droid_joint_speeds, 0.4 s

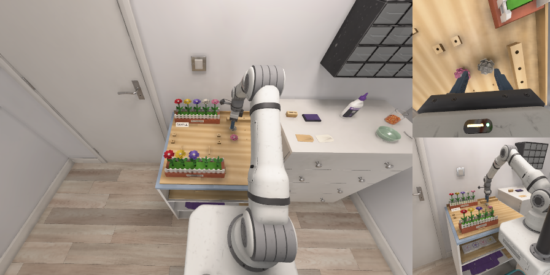R joints 0 53 82 0 46 -75, 690 1 92, -1 0 -100, 97 -26 -1, 60. Torso joints 587. Base. Head 2 51. Camera 0 152 793, 63 2 -78, 3 -100 0

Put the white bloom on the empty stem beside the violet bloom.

[0.03, 0.10, -0.12, 0.00, 0.02, 0.04, 0.46, 0.000, 0.000, 0.000, 0.000, 0.00, 0.00]
